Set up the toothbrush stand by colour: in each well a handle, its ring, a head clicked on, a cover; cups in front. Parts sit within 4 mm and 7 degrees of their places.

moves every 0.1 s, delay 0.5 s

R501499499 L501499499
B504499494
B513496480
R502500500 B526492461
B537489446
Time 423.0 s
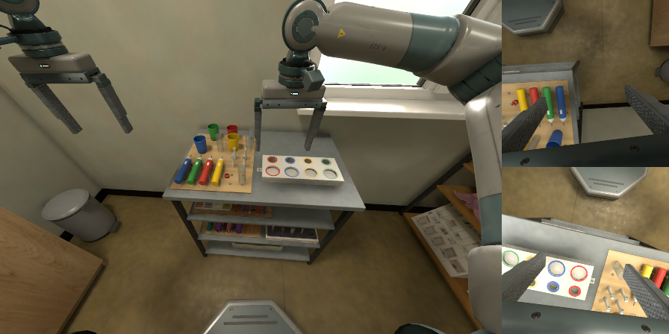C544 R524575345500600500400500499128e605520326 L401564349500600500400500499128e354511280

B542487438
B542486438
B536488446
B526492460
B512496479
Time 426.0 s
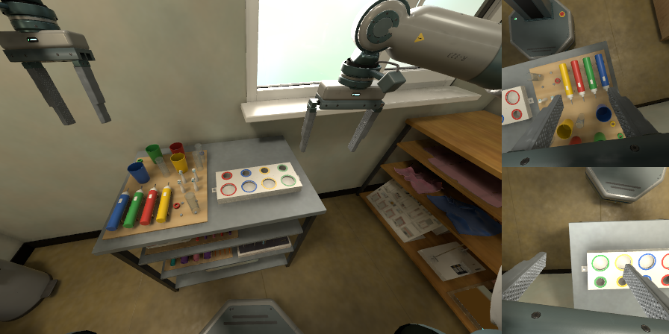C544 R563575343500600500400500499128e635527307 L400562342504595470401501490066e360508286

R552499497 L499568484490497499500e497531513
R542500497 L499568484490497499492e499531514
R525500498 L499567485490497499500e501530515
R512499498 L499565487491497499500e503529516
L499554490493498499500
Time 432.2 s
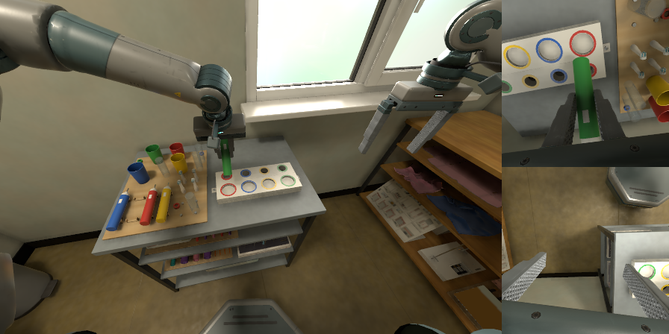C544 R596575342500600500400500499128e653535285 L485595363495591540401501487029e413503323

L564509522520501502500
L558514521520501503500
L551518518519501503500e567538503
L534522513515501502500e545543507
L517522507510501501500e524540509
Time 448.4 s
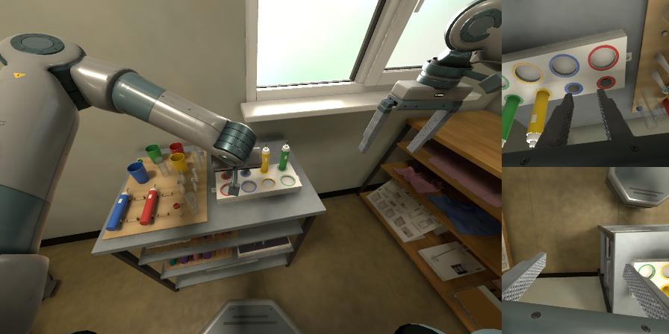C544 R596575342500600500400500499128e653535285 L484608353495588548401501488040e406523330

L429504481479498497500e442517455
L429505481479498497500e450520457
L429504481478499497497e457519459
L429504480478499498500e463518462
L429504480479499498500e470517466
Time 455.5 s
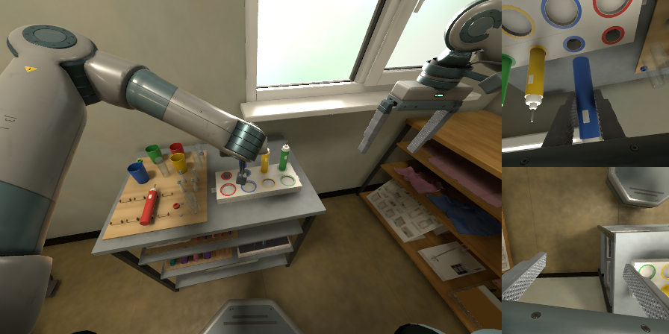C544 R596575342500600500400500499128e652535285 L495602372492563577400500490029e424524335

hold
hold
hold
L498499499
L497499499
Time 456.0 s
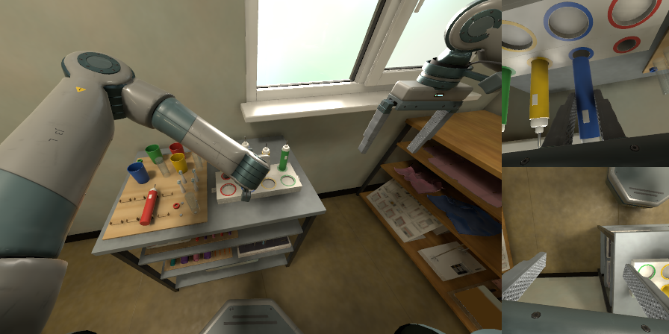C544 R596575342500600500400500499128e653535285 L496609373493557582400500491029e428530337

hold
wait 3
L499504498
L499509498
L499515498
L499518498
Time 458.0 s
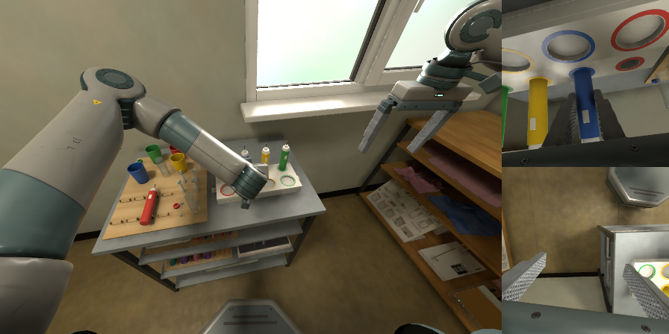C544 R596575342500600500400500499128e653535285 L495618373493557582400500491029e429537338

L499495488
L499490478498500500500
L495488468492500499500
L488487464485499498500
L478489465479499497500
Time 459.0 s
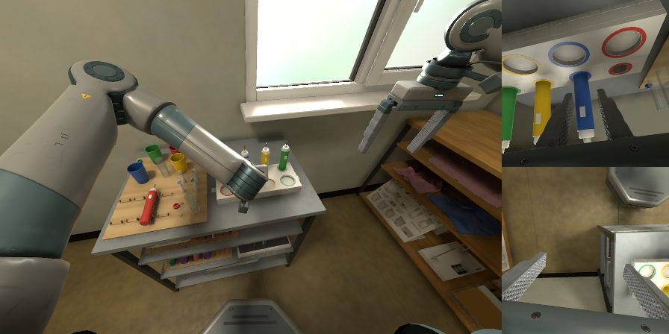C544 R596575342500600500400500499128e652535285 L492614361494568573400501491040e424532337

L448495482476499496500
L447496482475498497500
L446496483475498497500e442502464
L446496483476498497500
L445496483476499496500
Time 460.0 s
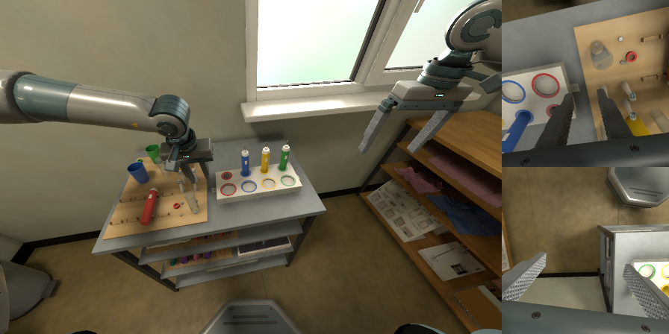C544 R596575342500600500400500499128e653535285 L451610344501600510401502486040e373528312

L447508483476499497500
L448511484476499498500
L452515485476499498500
L458518486477499498500
L471521489482499498500
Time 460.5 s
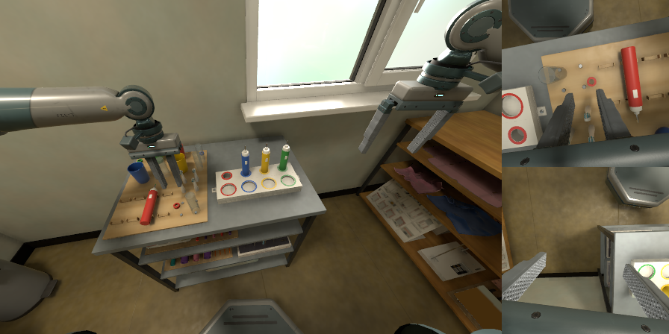C544 R596575342500600500400500499128e653535285 L431610338506598479401502484037e360534301

L483522493488499499500
L493516496
hold
hold
hold
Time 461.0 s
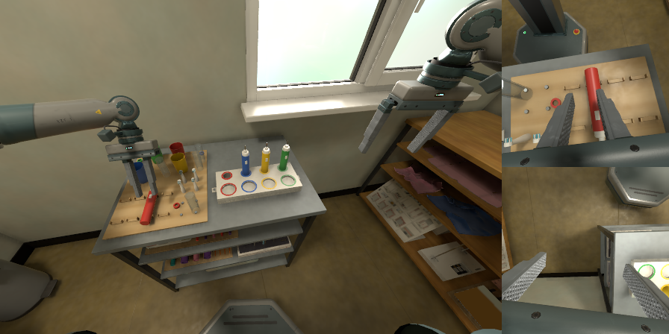C544 R596574342500600500400500499128e653535285 L413617333510585448402501481037e357542299

hold
hold
L501500499
L502499499
hold
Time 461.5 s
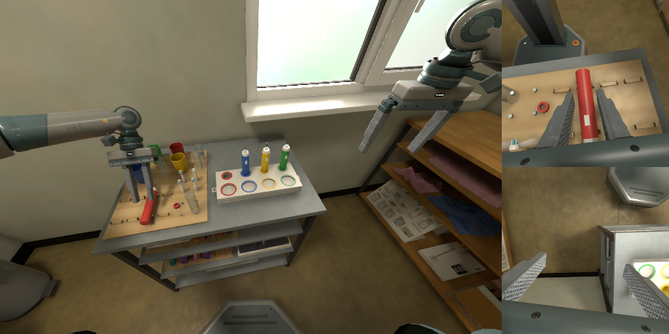C544 R596574342500600500400500499128e653535285 L411621332511582444402500481037e358545301

hold
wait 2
L499510501e504501505
L499521502
L499528502
L499527501
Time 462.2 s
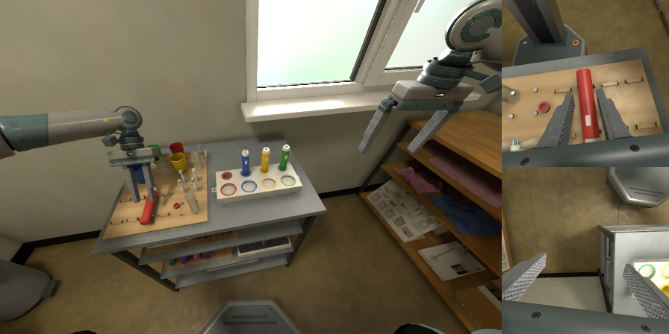C544 R596574342500600500400500499128e653535285 L411621332511582444402500481037e358545301

L499518500500500500500
L500510499
hold
L500500499
hold
L500499499500500500463
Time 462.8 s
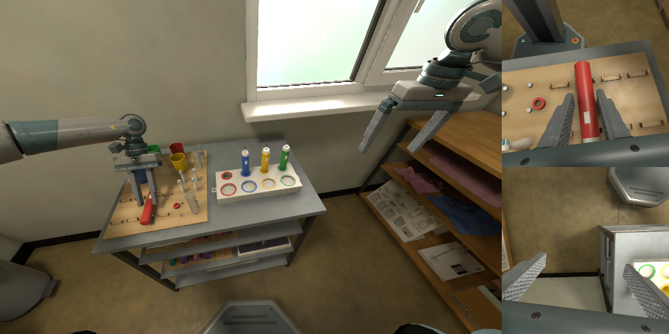C544 R596575342500600500400500499128e653535285 L411630333511582444402500481037e359549303

L500499499
L500499499
hold
L500493499501500500500
L500482499502500500500
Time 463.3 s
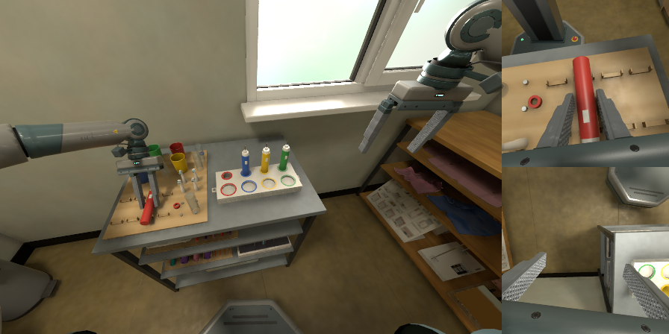C544 R596575342500600500400500499128e653535285 L411631333511582444402500481029e359549303

L500468501506500501500
L500456503513501502500
L502449505518501502500e486470477
L505448507522501503500
L509451509523501503500
L513457511524501503500
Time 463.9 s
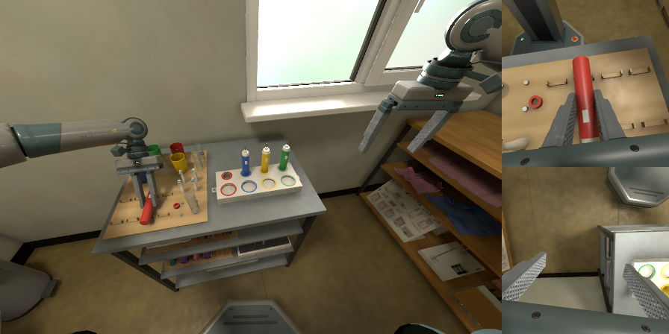C544 R596575342500600500400500499128e653535285 L411629333510583445402500481029e358547301

L518462513524502503500
L523467515524502503500
L528473517523502503500e504482500
L532478519523501503500e507483505
L537483520524501503500e512483511
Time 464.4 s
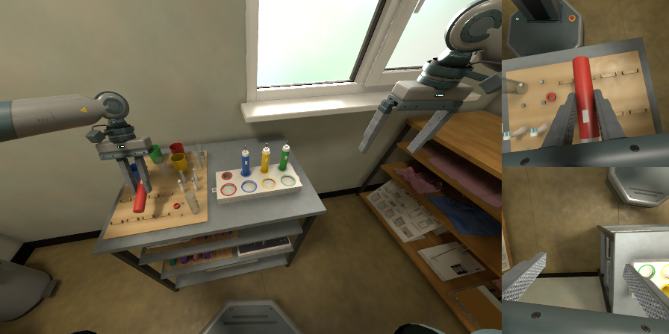C544 R596575342500600500400500499128e653535285 L413609336506595469402501483029e353536292

L541488521524501503500e516485517
L546493523524502503500e522486525
L550498525524502502500e529489532
L554502526524502502500e535491538
L556505526524502502500e542494543
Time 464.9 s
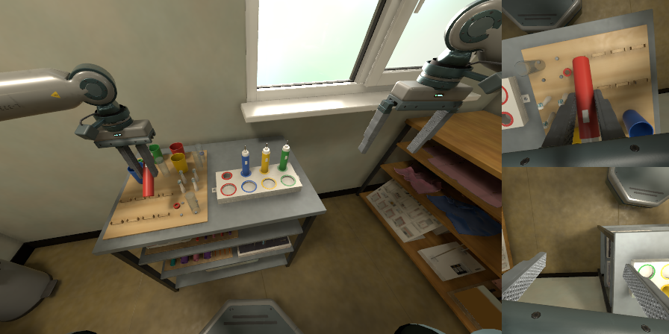C544 R596575342500600500400500499128e653535285 L423597343501600503401502485029e354529291

L556506526524502503500e549498547
L556507526524502503500e555503549
L554508525524502503500e559507548
L552510524525502503500e562513547
L548512522525502503500e562520544
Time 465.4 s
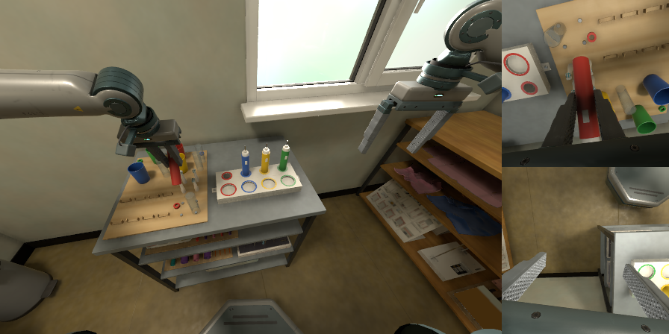C544 R596575342500600500400500499128e653535285 L443596353497593536401502488029e366524304

L544516520525502503500e562526540
L534519515521501502500
L520522508515501501500
L508519503
L501512500
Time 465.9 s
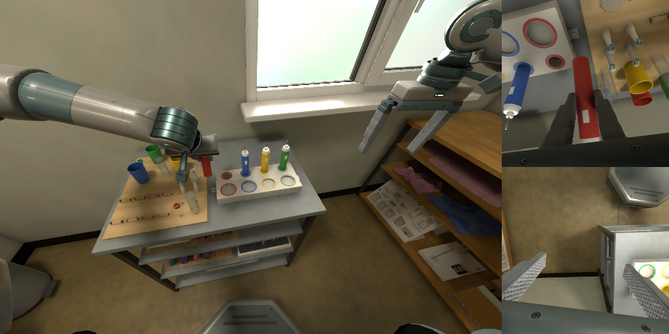C544 R596575342500600500400500499128e653535285 L465600364494575566400500491029e390526324

hold
hold
hold
hold
L499499499501500500500
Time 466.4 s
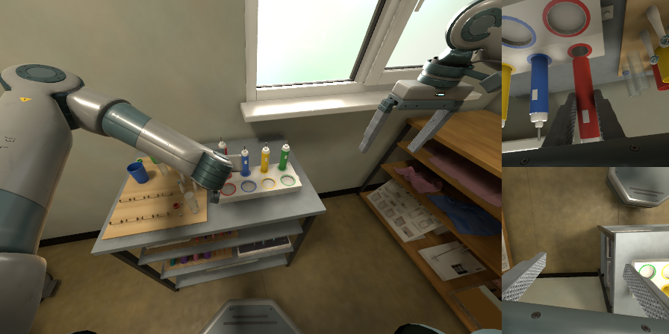C544 R596574342500600500400500499128e652535285 L476607369494558581400500492029e404536332

L498501499
L498506498
L498512498
L498517499
L499519499
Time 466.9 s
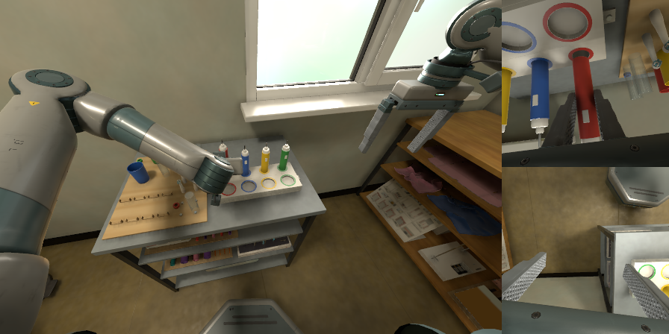C544 R596574342500600500400500499128e653535285 L476608369494558581400500492029e405536333

L499518499
L499514499
hold
L500503499
hold
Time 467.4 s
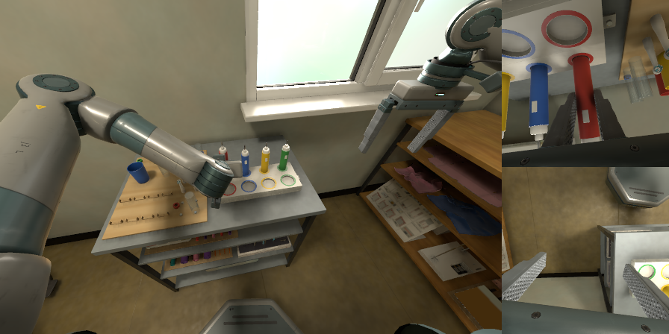C544 R596574342500600500400500499128e653535285 L476612369494557582400500492029e405540333

hold
L499499499500500500511
hold
L499499499
hold
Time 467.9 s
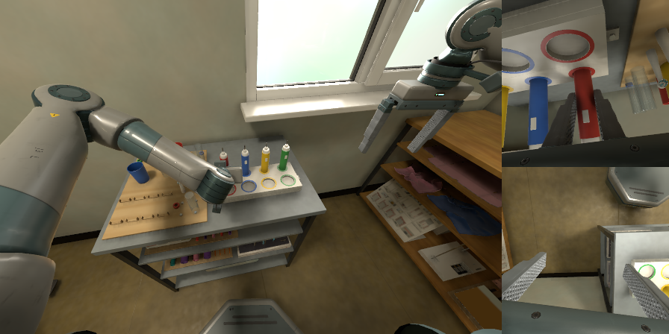C544 R596574342500600500400500499128e653535285 L476617369494557582400500492029e406543334

L500497494
L500493485
L500486475498500500500
L499479469496500499500
L491473468491499499500
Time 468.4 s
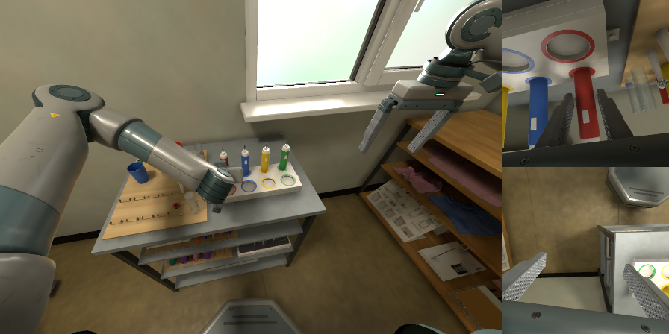C544 R596574342500600500400500499128e653535285 L476617369494557582400500492040e406543334

L477469472487498498500
L462470483483498498497
L448476499482498498500
L441484514483498498500
L438492525485498497500e429491449
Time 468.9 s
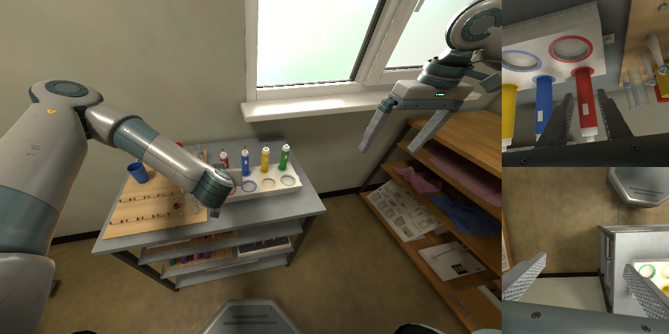C544 R596574342500600500400500499128e653535285 L476612360494561579400500492040e406539334

L439496531486498497500
L439498534487498498500
L439499534488499498497
L438500534489499498500
L437500532489499498500
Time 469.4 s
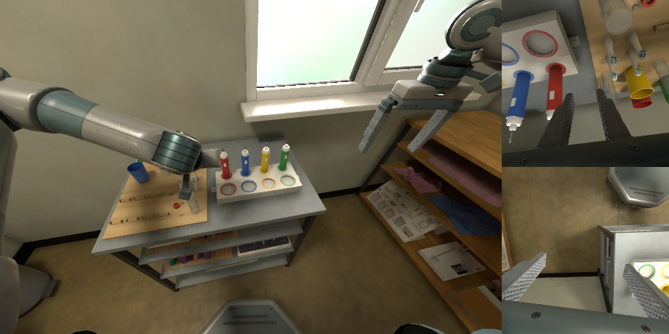C544 R596574342500600500400500499128e653535285 L454603362494579561401501489037e379529317

L437500531489498499500
L436499529488498499500e487502485
L436499527488499499500
L434499525488499499500
L434499523489499499500
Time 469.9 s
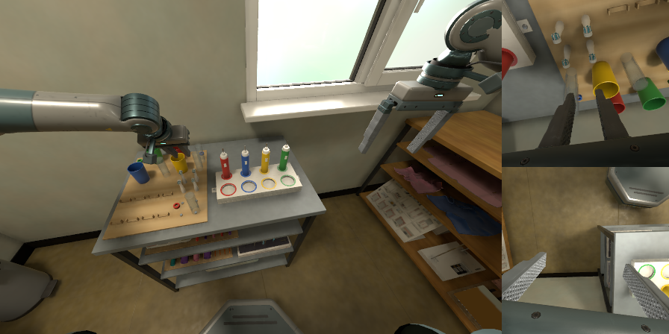C544 R596575342500600500400500499128e653535285 L429603376496589546401502487034e361531302

L434500521489498499497
L434502520488498499500
L434509518487498499500
L437518517486499499500e518510525
L445530514486498499500
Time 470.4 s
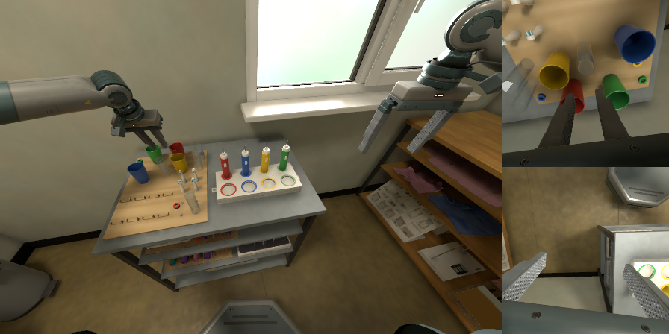C544 R596575342500600500400500499128e653535285 L405603387497595531401501485034e357533297

L457543510486498499500
L471548505488498499500
L485544502491499500500
L494531500
L499516499
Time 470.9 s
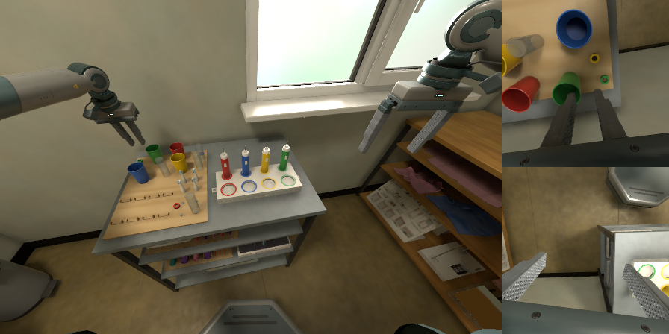C544 R596575342500600500400500499128e653535285 L379608395499599512402501483031e361537303

hold
hold
hold
hold
L500509499
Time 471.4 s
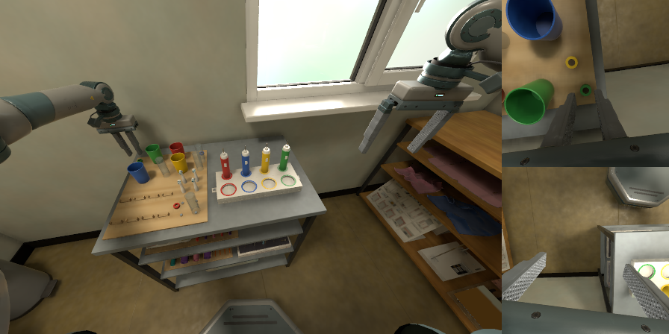C544 R596575342500600500400500499128e653535285 L371624396500600500402500481031e368545311

L499518499
L499524499
L499523499
L500516499
hold
hold
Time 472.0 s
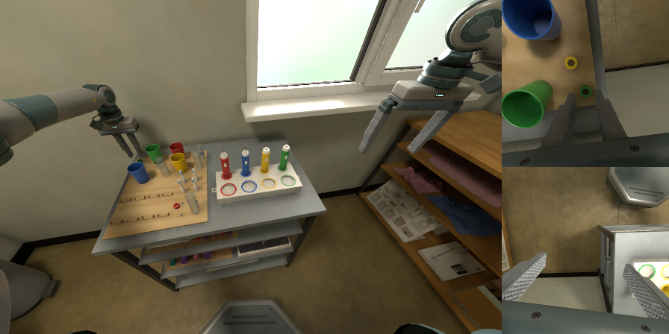C544 R596575342500600500400500499128e653535285 L371627396500600500402500481031e368547311

hold
L500499499500500500482
hold
hold
hold
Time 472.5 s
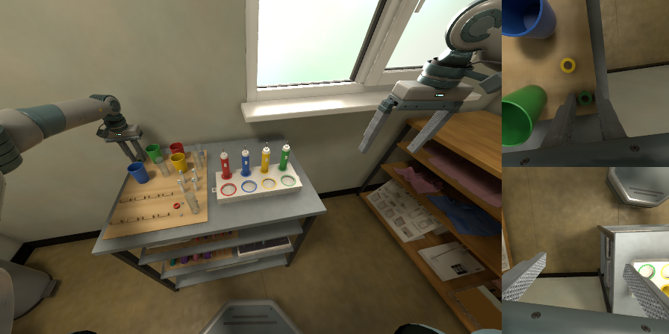C544 R596575342500600500400500499128e653535285 L371634396500600500402500481031e368550312

L501497499
L501487499
L502472499
L506453499
L512440497e503470499
L524435496e505466500
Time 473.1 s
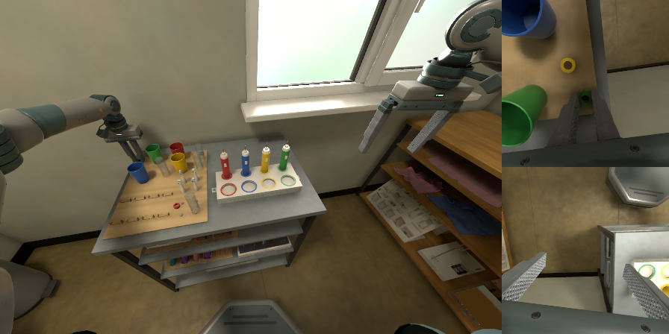C544 R596575342500600500400500499128e653535285 L371634396500600500402500481021e368550312

L535437495e508466501
L548446494e510471502
L557455493e513476506
L565467492e515481508
L570475492e518483510
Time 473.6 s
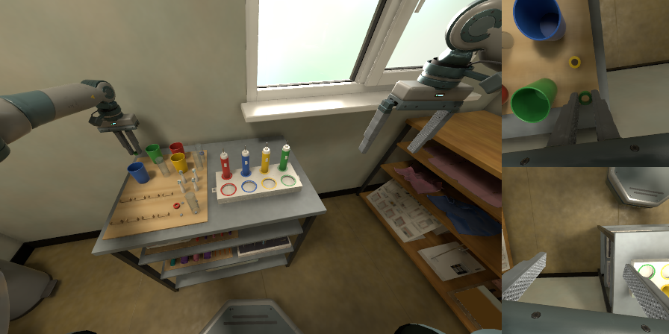C544 R596575342500600500400500499128e653535285 L374616396500600501402500481021e368541310

L572483491e521487514
L573487491e524488516
L573489491e527488517
L574489491
L573489491
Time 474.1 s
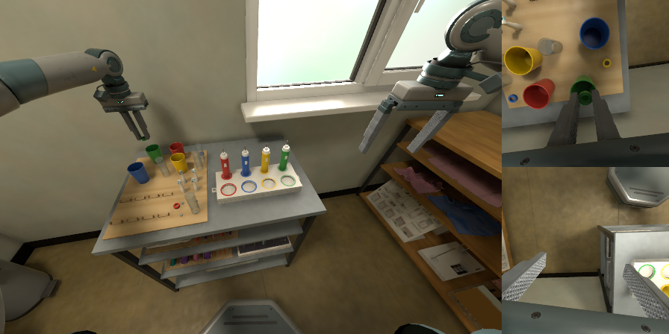C544 R596575342500600500400500499128e653535285 L397598394499600501402499481021e372530312

L574489491
L573490491
L573490491e542489520
L573490491
L573489491
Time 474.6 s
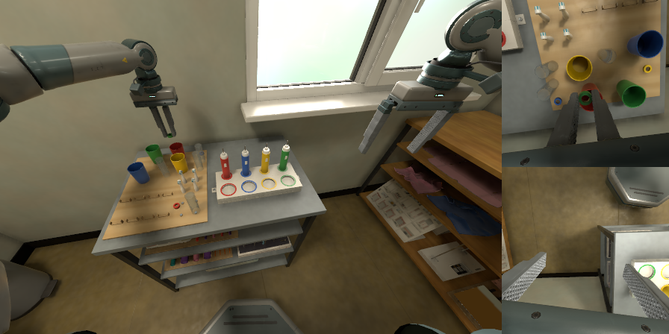C544 R596575342500600500400500499128e653535285 L427594390499600500402499481021e382525318

L573489491
L573490491
L573490491e555492515
L573490491e558492513
L573489492e560493510
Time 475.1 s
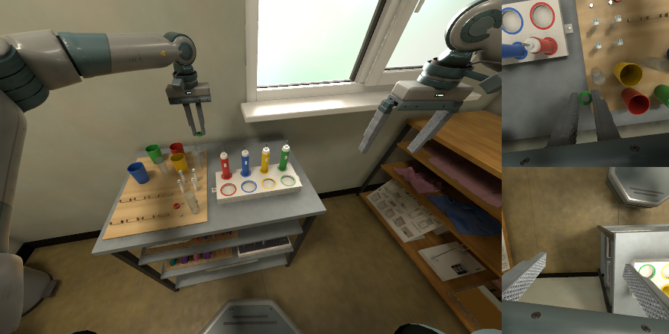C544 R596575342500600500400500499128e653535285 L458590387499600500402499481021e399520326

L573490491e562497509
L572490491e564499507
L572491491e566500504
L573492491
L572495491
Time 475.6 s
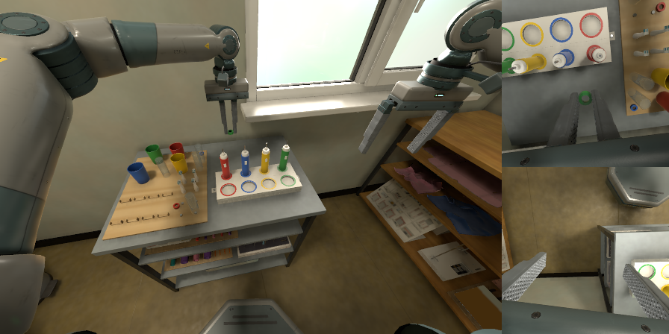C544 R596575342500600500400500499128e653535285 L488586384499600500402499481021e421516331

L567502492
L559510492
L540517494
L521520496
L506516499
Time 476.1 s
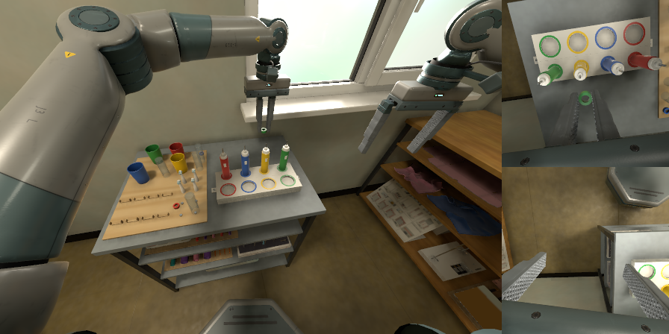C544 R596575342500600500400500499128e653535285 L519582380499600500402499481021e448516333

L500509499
hold
hold
hold
hold
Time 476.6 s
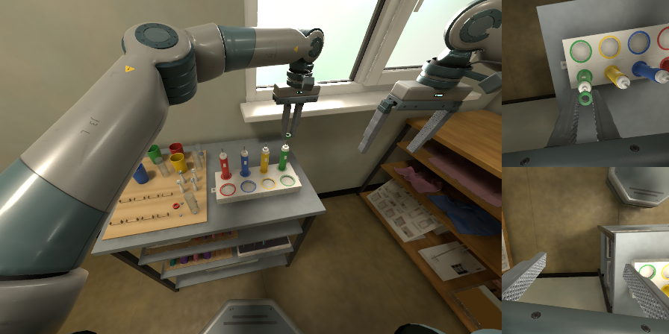C544 R596575342500600500400500499128e652535285 L535589379499600500402499481021e463521332

hold
L498499499
L497499498
hold
hold
hold
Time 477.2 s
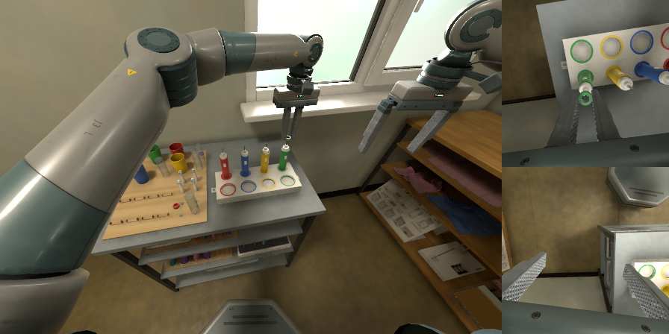C544 R596575342500600500400500499128e652535285 L535590379500600500402500481021e463522333

hold
L499506499
L500514500
L500521500
L500522499
L499520499
L498516499
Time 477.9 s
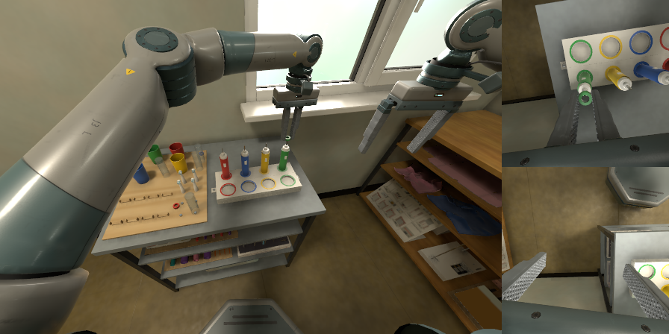C544 R596575342500600500400500499128e652535285 L534590378500600500402500481021e462522333

L498510499
hold
hold
L499504499
hold
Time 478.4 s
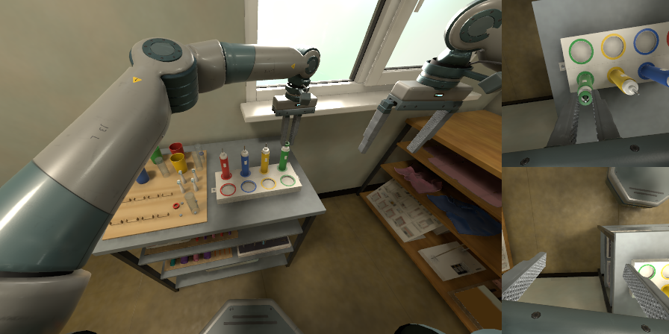C544 R596575342500600500400500499128e652535285 L535598379499600500402499481021e462526334

hold
L499503499
L499501499500500500510
L499501499500500500508
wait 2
L499495498
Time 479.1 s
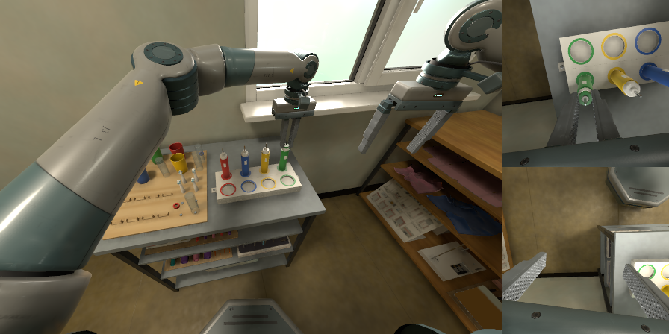C544 R596575342500600500400500499128e652535286 L535599379500600500402500481021e462526335

L498485498
L497472499e503486495
L489455499e497476493
L478445499
L460449499
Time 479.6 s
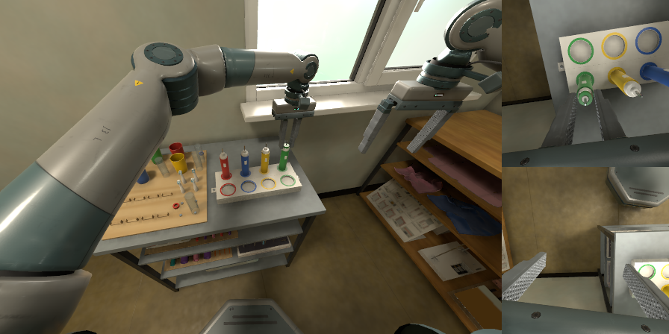C544 R596575342500600500400500499128e652535285 L535599379499600500402499481029e462526334

L444462500
L432481501
L427496501
L425507500e433500499
L426513500e434503496
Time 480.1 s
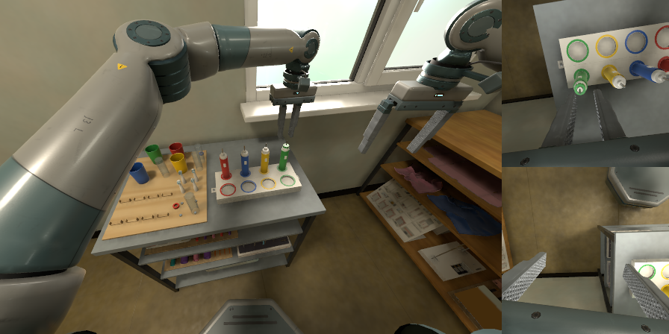C544 R596575342500600500400500499128e652535285 L529583379500600500402500481029e457517332

L426516500e437506494
L426517500e439510492
L426518500e440513490
L427518500e443513488
L426518500e445514486
